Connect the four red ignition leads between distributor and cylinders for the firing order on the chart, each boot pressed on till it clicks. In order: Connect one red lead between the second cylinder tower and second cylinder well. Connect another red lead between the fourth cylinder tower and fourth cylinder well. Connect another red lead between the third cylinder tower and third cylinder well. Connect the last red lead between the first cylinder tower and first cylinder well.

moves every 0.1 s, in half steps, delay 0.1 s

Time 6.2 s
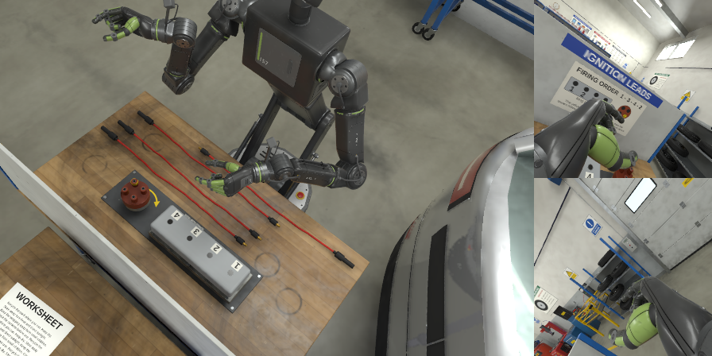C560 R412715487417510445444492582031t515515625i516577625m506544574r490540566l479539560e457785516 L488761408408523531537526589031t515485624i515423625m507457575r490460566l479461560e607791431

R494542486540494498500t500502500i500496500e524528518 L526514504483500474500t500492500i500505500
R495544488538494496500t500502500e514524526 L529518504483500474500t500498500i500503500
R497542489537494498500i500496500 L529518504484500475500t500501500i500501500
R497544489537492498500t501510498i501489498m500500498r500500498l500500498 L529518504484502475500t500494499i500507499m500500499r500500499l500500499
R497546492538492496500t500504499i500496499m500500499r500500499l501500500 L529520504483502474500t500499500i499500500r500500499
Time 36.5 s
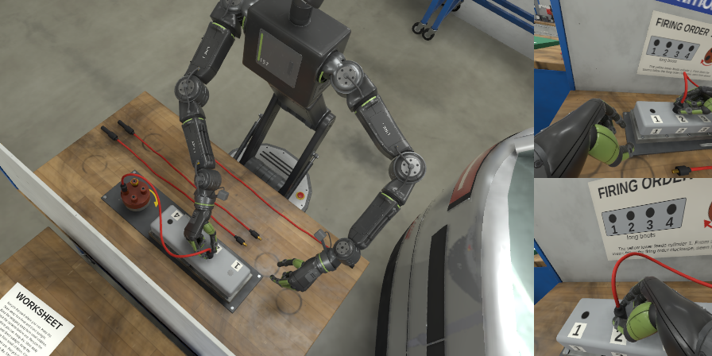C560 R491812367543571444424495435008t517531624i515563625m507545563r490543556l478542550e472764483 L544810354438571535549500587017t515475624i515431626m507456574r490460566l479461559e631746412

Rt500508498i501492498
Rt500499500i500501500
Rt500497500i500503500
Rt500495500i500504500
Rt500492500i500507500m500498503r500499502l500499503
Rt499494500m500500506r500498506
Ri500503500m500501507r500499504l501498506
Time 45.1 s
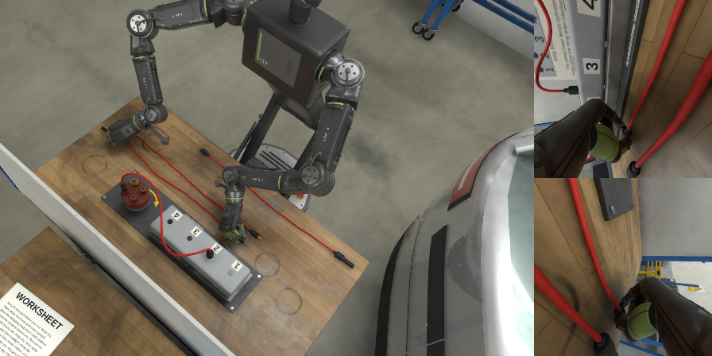C560 R398836486446571546435500424003t515534623i517558624m507544566r490541558l479541553e428750540 L517838389554571454565500576001t515466623i516444625m507456564r490459557l478459551e568761407

R500450500486498482500m500501498r499501499 L501450499511496521500
R499430501480498474500 L503434500517494529500r500498499
R499418501477498472500e491440570 L504422498519494533500
R499418501477498469500i505474487m500501499r500501499l500501499e498448568 L504422498518494534500
R497426497477498469500e504460565 L501428496518492534500
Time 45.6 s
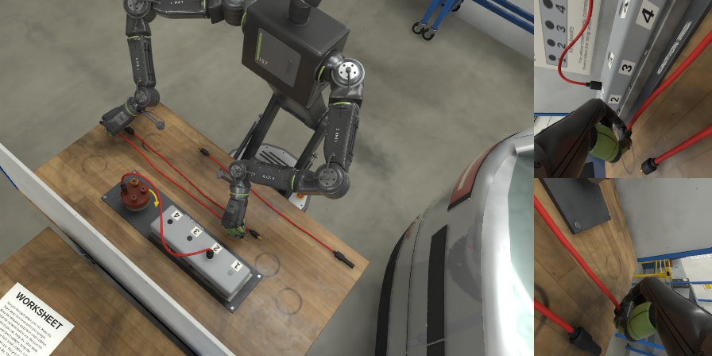C560 R398822486461586533437501423003t515533623i516558624m507544563r490542557l478541552e426738557 L517823390538586467561504579001t515466623i516444625m507455563r490457556l478458551e583751401

R497436495477498469500e506468553 L497438495519492533500
R498450493477498469500 L495454493520494534500
R497462492477498469500 L494466495520494534500
R497470492477498469500 L497472495519492533500
R495472493475498467500 L496474496518492534500
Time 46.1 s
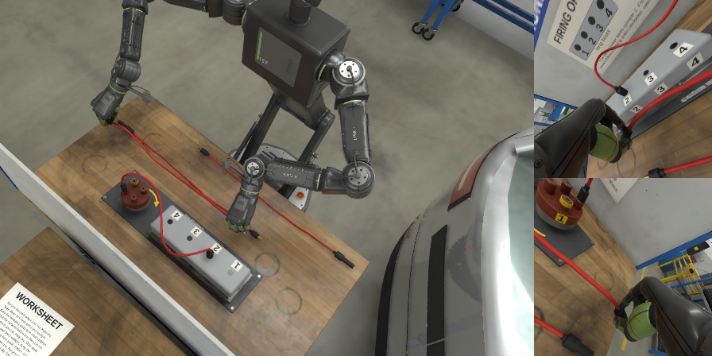C560 R398809483488599512439502421004t515533623i516558624m507545563r490542556l478542551e428732568 L514811389511598485553507584001t515466623i516444625m507455563r490457556l478458551e597747400

R495472493475498467500 L496474496519494536500e544490505
R497472492476498470500 L494474495519494536500
R497472492477500469500 L493474496519494536500t505473488
R497474492477500469500 L489476501520494534500
R498478493477498469500 L471476514519492533500
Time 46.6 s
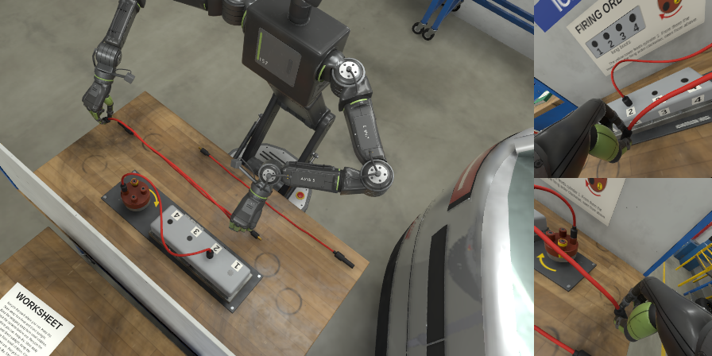C560 R398803480518598490441502420004t515533623i516558624m507545563r490542556l478542551e429732572 L510804389479598503545507589002t515466623i516444625m507455563r490457556l478458551e609746402

R500482494477498469500 L452478530519492533500
R501486496475498467500 L433484548519494536500
R503490497475498467500 L423488557519494536500e457532500
R504490498475498467500 L417488563518494534500
R505490497477498469500t505527488r500501500 L416488564518492534500
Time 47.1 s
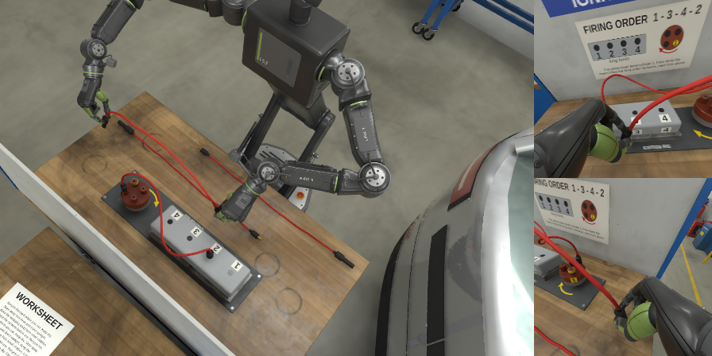C560 R398798477545584470443501418004t515533623i516558624m507545563r490542556l478542551e430737572 L493799400450585517537503593002t515466623i516444625m507455563r490457556l478458551e601753402

R507490495482498476500 L417490566516494530500
R508488494486500482500 L417490563513496522500e426544514
R510486495492500491500 L417486563508496512500e410530514
R510488495 L416484564e399522517
R509488492 L413484564e395516522
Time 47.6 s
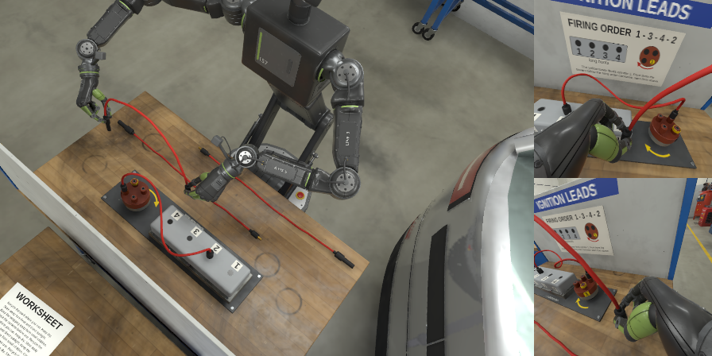C560 R400796476558571460444500417003t516534623i516558624m507545563r490543556l478542551e430740571 L469796417434571523533499595002t515466623i516444625m507455563r490457556l478458551e580764406

R506488490 L413486562499500501500e395508527
R506498476 L416488546
R502512456 L422490521
R495530434 L433496488
R488544417e492554407 L445502462t506472487
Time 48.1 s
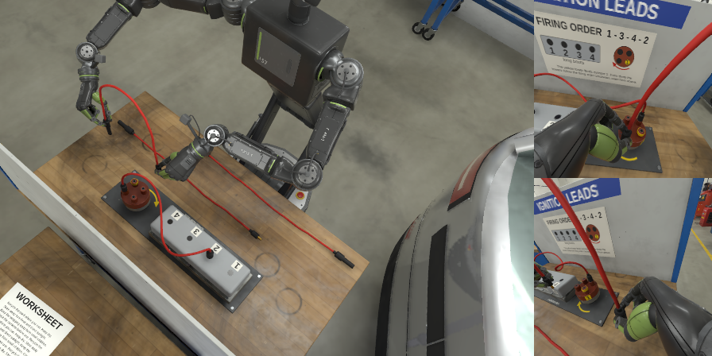C560 R400797468558571460444500417003t516534623i516558624m507545563r490543556l478542551e428742563 L446793429433571523533500594002t515466623i516444625m507455563r490457556l478458551e557764413

R486548410e501564397 L454506446
R487548416500502500500 L458510441t503471488i506530485
R491536438 L463520448
R495522461 L468526455e468492515
R498508485 L480524471t504470487i506531484
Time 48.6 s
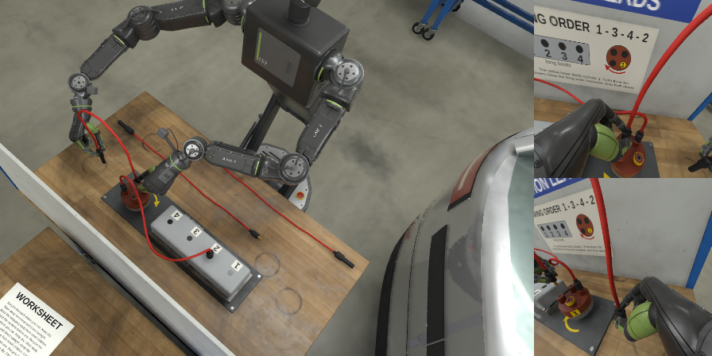C560 R396808448559570460444500417003t516534623i516558624m507545563r490543556l478542551e429754540 L433798415433571523533500594001t515465623i516444625m507455563r490457556l478458551e549762417

L491516484
L498508496500500500500
Lt504469486i506533483
L503498500
hold
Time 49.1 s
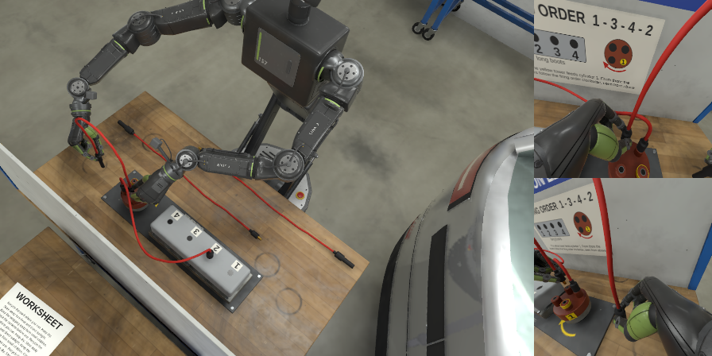C560 R396809447558571460444500417003t516534623i516558624m507545563r490543556l478542551e429754539 L430801412433571523533500594002t514466624i516442626m507455563r490457556l478458551e548762418

hold
hold
Lt506468486i506536481
hold
hold
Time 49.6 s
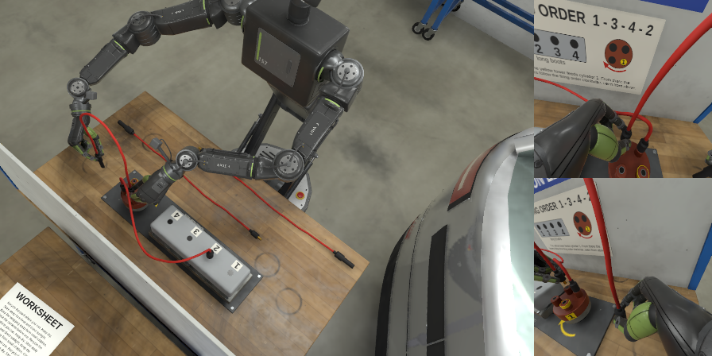C560 R396809447558571460444500417003t516534623i516558624m507545563r490543556l478542551e429754539 L430801412433571523533500594004t512467624i517441627m507455563r490457556l478458551e548762418

hold
hold
hold
hold
hold
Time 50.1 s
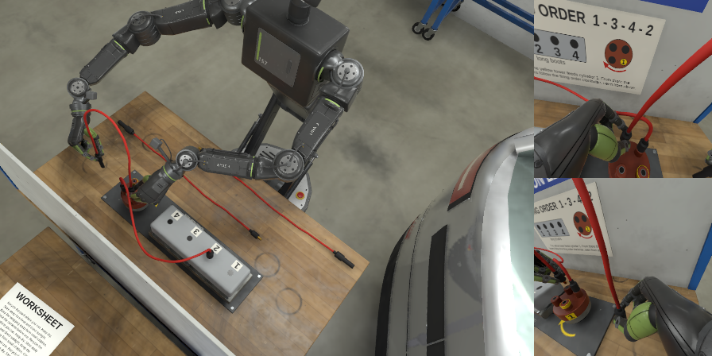C560 R395809447558571460444500417003t516534623i516558624m507545563r490543556l478542551e429754539 L430801412433571523533500594004t510467624i517442627m507455563r490457556l478458551e548762418

hold
hold
hold
hold
hold
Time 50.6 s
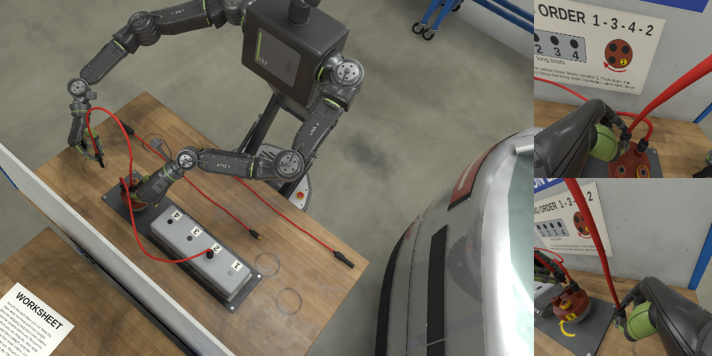C560 R395809447558571460444500417003t516534623i516558624m507545563r490543556l478542551e429754539 L430801412433571523533500594004t509467624i517442627m507455563r490457556l478458551e548762418

hold
hold
hold
hold
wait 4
L503500500508500497500
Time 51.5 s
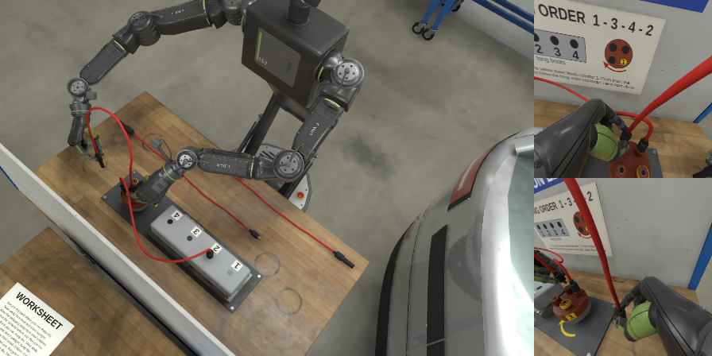C560 R395809447558571460444500417003t516534623i516558624m507545563r490543556l478542551e429754539 L430801412433571523533500594004t509467624i517442627m507455563r490457556l478458551e548762418

L501504499514500494500
L499504499517500493500
L500504500517500493500
L501500501510500495500
hold
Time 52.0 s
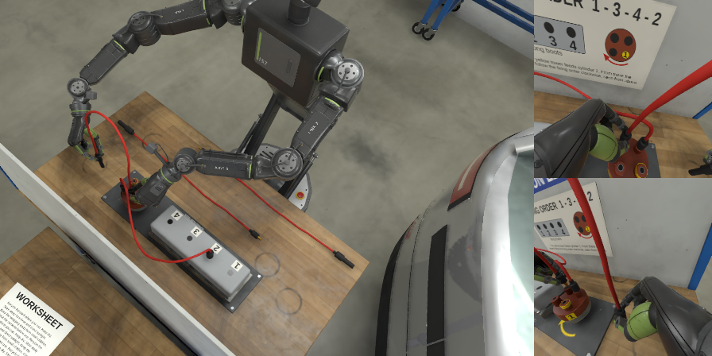C560 R395809447558571460444500417003t516534623i516558624m507545563r490543556l478542551e429754539 L430803411437571532532487594004t509467624i517442627m507455563r490457556l478458551e546760418

hold
hold
hold
hold
L504496501
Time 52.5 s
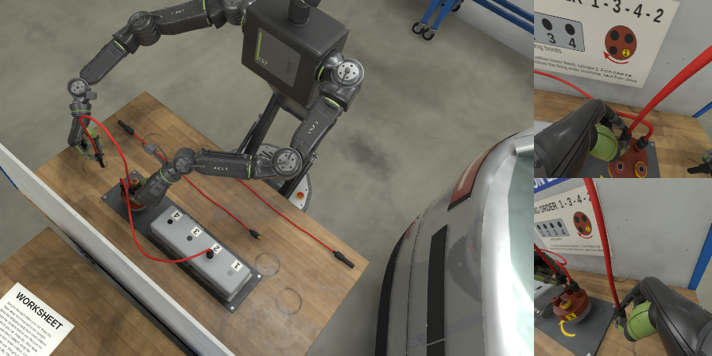C560 R395809447558571460444500417003t516534623i516558624m507545563r490543556l478542551e429754539 L430803412437571532532486594004t509467624i517442627m507455563r490457556l478458551e546760418

hold
hold
hold
hold
hold
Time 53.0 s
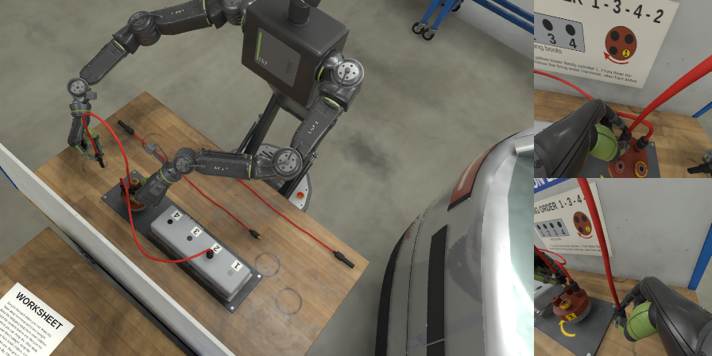C560 R395809447558571460444500417003t516534623i516558624m507545563r490543556l478542551e429754539 L430803412437571532532486594004t509467624i517442627m507455563r490457556l478458551e546760418

hold
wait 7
L504500501
L503504503503502500500
L503508503506502500500
L503510500506500500500
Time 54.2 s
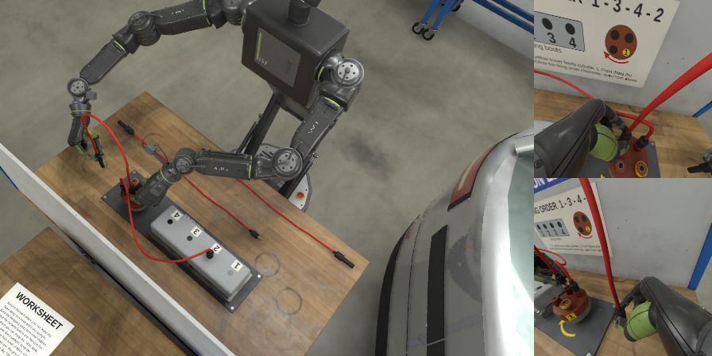C560 R395809447558571460444500417003t516534623i516558624m507545563r490543556l478542551e429754539 L430804412438571533533485593004t509467624i517442627m507455563r490457556l478458551e546760418

L503510497506500500500
L503508497504500498500
hold
L503502500501500499500
hold
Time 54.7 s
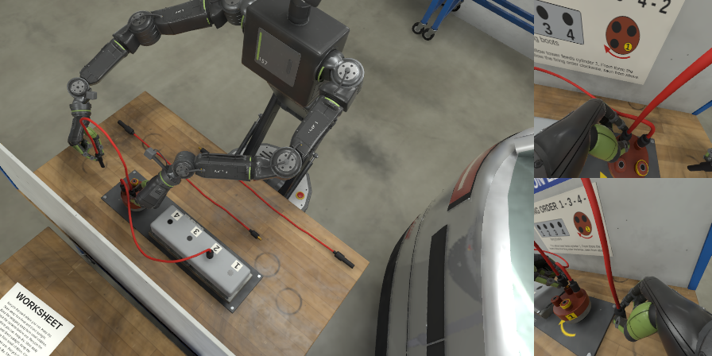C560 R396809447558571460444500417003t516534623i516558624m507545563r490543556l478542551e429754539 L430805411438570536532482593004t509468624i517442626m507455563r490457556l478458551e545761419

hold
hold
L503506500
L503510503
L503516503
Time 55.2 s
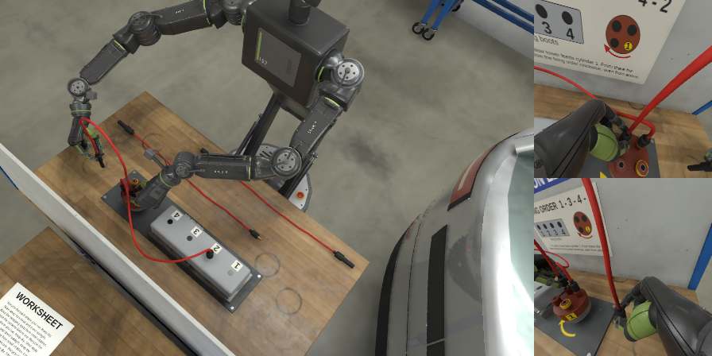C560 R396809447558571460444500417003t516534623i516558624m507545563r490543556l478542551e429754539 L430806411438570536532481593004t509468624i517442626m507455563r490457556l478458551e545761419

R503498500 L503522503
L503524503
L506528503
L504532504
L504536504e495506509
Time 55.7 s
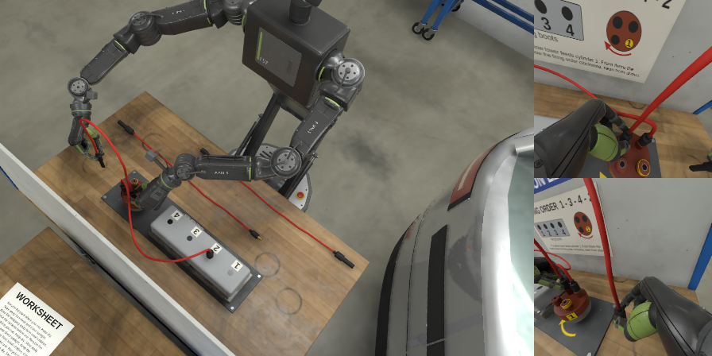C560 R396809447558571460444500417003t516534623i516558624m507545563r490543556l478542551e430755539 L430809411437569536533482593005t510468624i517443626m507455563r490457556l478458551e545763420

L503530505
hold
hold
hold
L503526505
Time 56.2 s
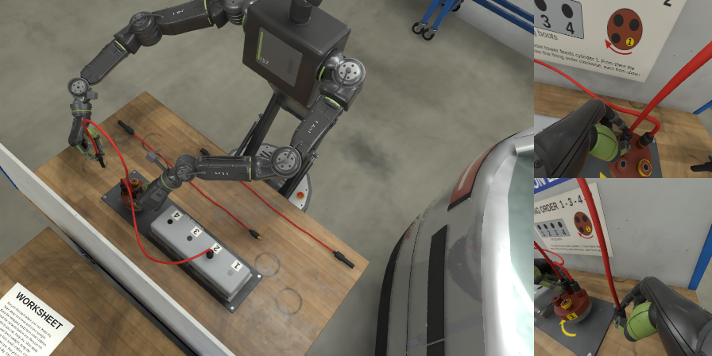C560 R396809447558571460444500417003t516534623i516558624m507545563r490543556l478542551e430755538 L430809411437569536533482593005t511468624i518443626m507455563r490457556l478458551e545762420

L503522505
L502512504
L502500504
L503494503
L503490503
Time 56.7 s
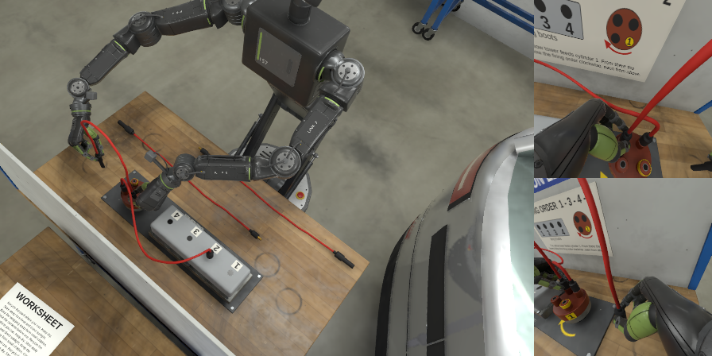C560 R395810447558571460444500417003t516534623i516558624m507545563r490543556l478542551e430755539 L430808411438570536532481593005t509468624i517443626m507455563r490457556l478458551e545761419

L503490503
L503490503
hold
hold
Rt503526488 Lt510467486i506534482
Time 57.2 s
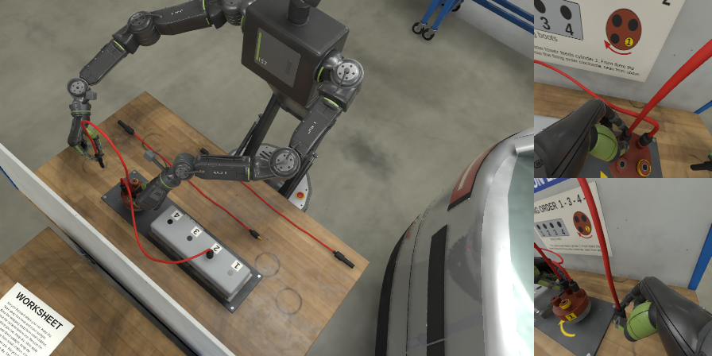C560 R395809447558571460444500417003t516534623i516558624m507545563r490543556l478542551e429754540 L430808411439570536532481593004t508468624i517442626m507455563r490457556l478458551e545761419

Lt509475491i504525488m500501502r500501502l500501501
Lt507494498i500505496m499501504r500501504l500501503
Lt507506501i499490499m499503508r500504507l501503506
Lt508508501i500489499m500501509r500502508l501502507
Lt507509501i499489500m500500506
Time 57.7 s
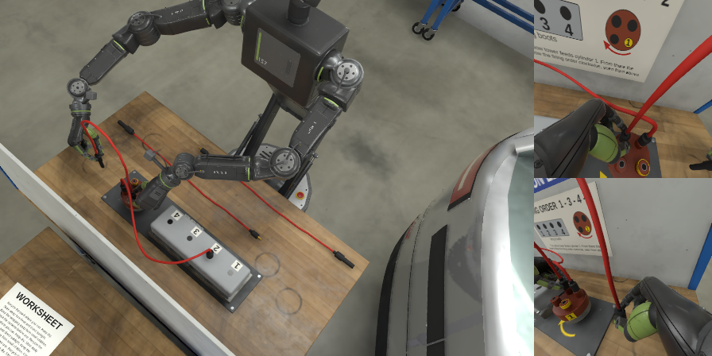C560 R395809447558571460444500417003t516534623i516558624m507545563r490543556l478542551e429754540 L430807412438570536533481593011t514472624i515435625m506457571r490460563l479461557e545761419

Lt502505500i499492500m500499503
Lt500501500
R504496501 L504500498m500500501r500500501
R513486506500502500500 L511492497t499499500
R526476513500506500500 L522480493
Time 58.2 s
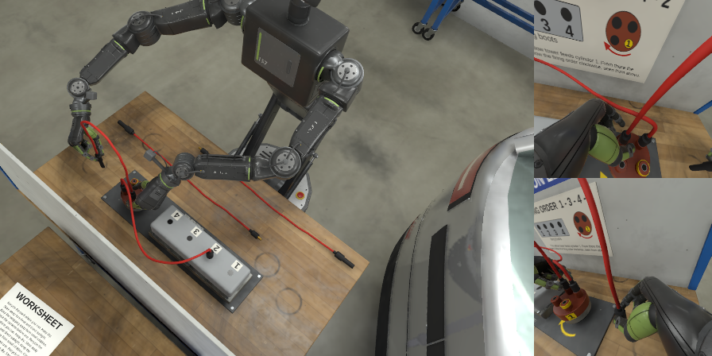C560 R396809447558571460443500418003t516534623i516558624m507545563r490543556l478542551e429754541 L431807411439570536532481593019t515476625i515427625m506457574r490460566l479461559e546761418

R545460522500510500500 L542464492i500501500
R563446529500512500500 L559452491i500502500
R573436535499512501500 L573452506499500501500i500503500e563486460
R580432537499512501500 L578460524499502501500
R581440527499510499500 L571472534497504500500i500502500
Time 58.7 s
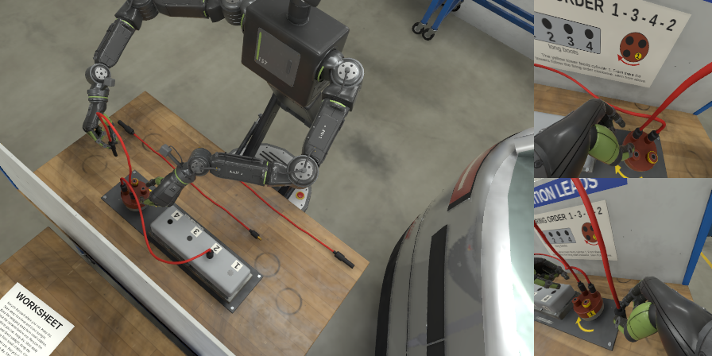C560 R411796455552571454434499425003t516534623i516558624m507545563r490543556l478542551e428741564 L446796412438570535532482593018t515476625i515429625m506457574r490460566l479461559e561759409

R576452514500508497500 L559484539497504500500
R570462503500508497500 L549490538496504502500
R565472491500508497500 L546492530497504503500
R562484478500506497500 L545492522499504501500e536498489
R558490471501504499500 L545494516499504501500
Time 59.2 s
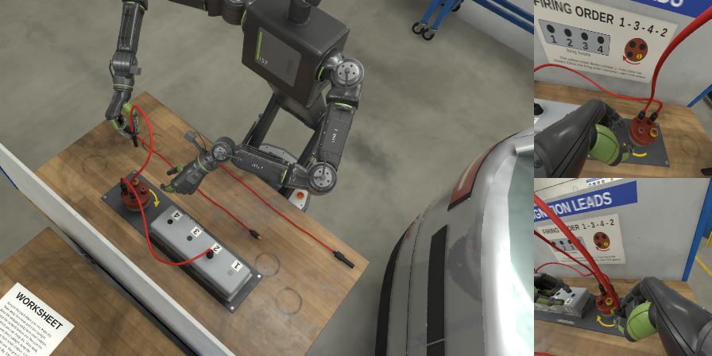C560 R428788454549571449428500431003t516534623i516558624m507545563r490543556l478542551e428731568 L459793420438570535536485592018t515476625i515430625m506457574r490460566l479461559e573760406

R559492467501506499500 L547492510497504500500
R571496453500510500500 L561494495497504500500
R581496439500514500500 L575496476496506502500
R585496431499516499500 L578500457495506503500e589480488
R587496430499516499500 L576500447495506503500
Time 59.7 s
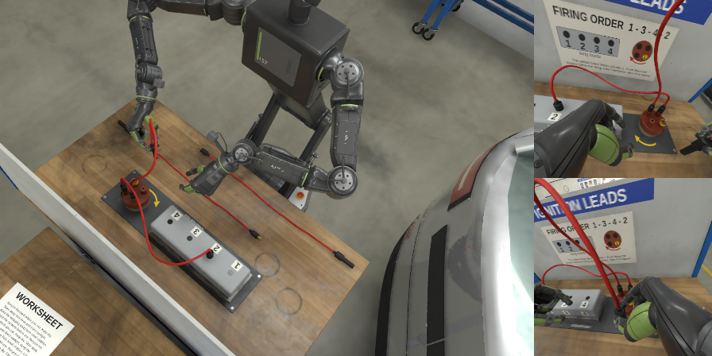C560 R446787440544571445421500438003t516534623i516558624m507545563r490543556l478542551e426741555 L476793416438571535539489591018t515476625i515430625m506457574r490460566l479461559e590758403

R587498433500514500500 L573500445497504503500
R585496434500514500500 L572500443497504503500
R587496433500514500500e523538387 L572500443496506502500
R578498430500514500500e532532386 L572500443495506503500
R557502425500514500500e538524392 L570508442495504503500
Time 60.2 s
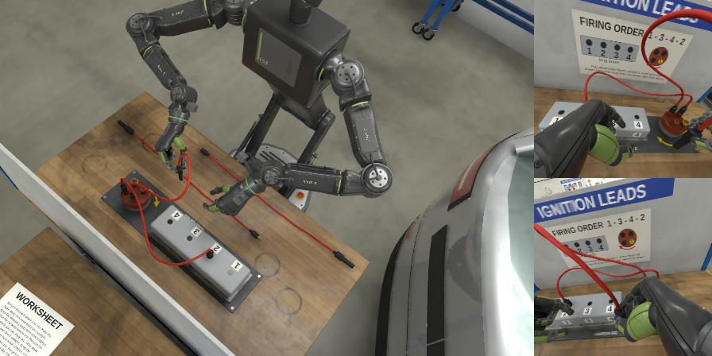C560 R468787421536571439414500449003t516534623i516558624m507545563r490543556l478542551e431752527 L495793401438570535544494590018t515476625i515430625m506457574r490460566l479461559e612751404

R528506418500516500500e539516406 L569520441496504502500
R488510414500514500500e535508424 L559536440496506502500
R459516420500514500500e531506444 L548548443495506503500
R448526435500514500500e527508457 L535554451495504503500
R455532452499512499500e524512467 L525550463494502500500
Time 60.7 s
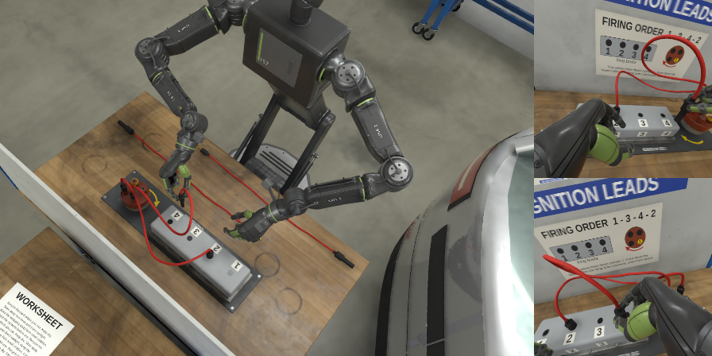C560 R464791399528571435408500461003t516534623i516558624m507545563r490543556l478542551e440755509 L509804385438570535548499588018t515476625i515430625m506457574r490460566l479461559e622747407

R471526472497508500500e519514479 L516536476497502500500
R485516487499504501500e511508488 L509522487
R493506499 L504506496
hold
R499498504
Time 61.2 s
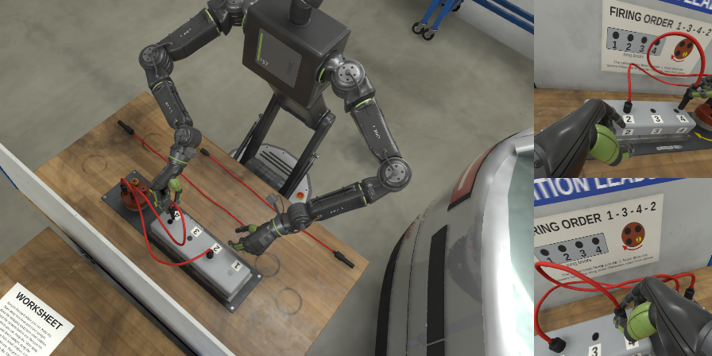C560 R460796394525571434407500464003t516534623i516558624m507545563r490543556l478542551e442757506 L511810380438570535549500587018t515476625i515430625m506457574r490460566l479461559e621747406

hold
hold
hold
R499498504 L497498506
hold
L497498506
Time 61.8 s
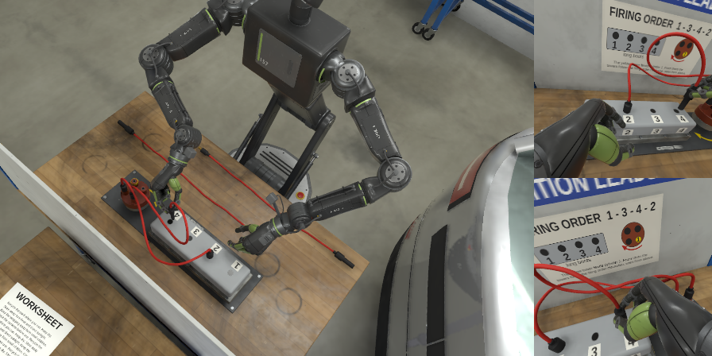C560 R460796395525571434407500464003t516534623i516558624m507545563r490543556l478542551e442757506 L511810381438571535549500587018t515476625i515430625m506457574r490460566l479461559e620747406

R499498504
hold
hold
R496504502499500499500
R492512500497500500500
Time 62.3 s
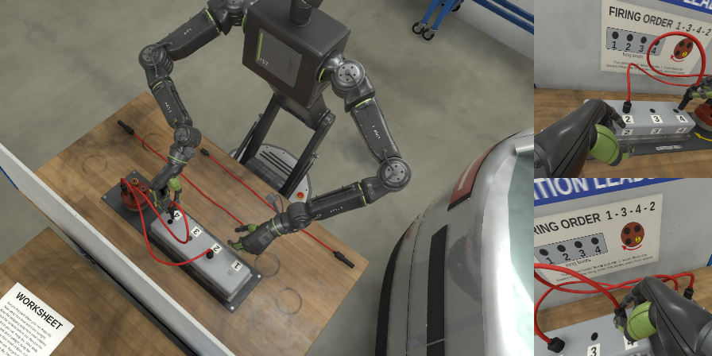C560 R460796395525571434407500464003t516534623i516558624m507545563r490543556l478542551e442757506 L511810381438571535549500587018t515476625i515430625m506457574r490460566l479461559e620747406

R489516501497500500500
R490514499496500499500
R493508502
R497502503
hold
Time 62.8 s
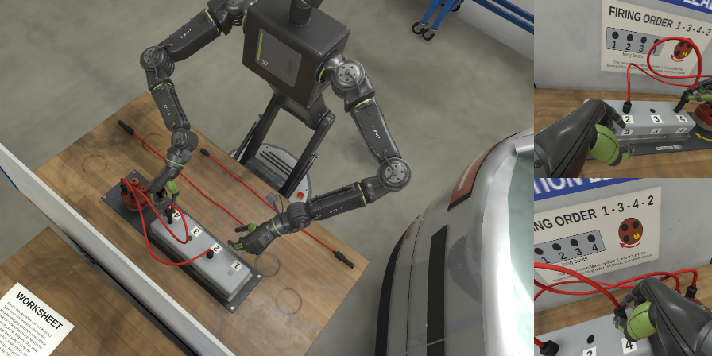C560 R458800394525569432407499464004t516533623i516559624m507545563r490543556l478542551e443760507 L511810381438571535549500587018t515476625i515430625m506457574r490460566l479461559e620747406

hold
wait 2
R500500503
R500504500
R500510500
R500512503499500501500
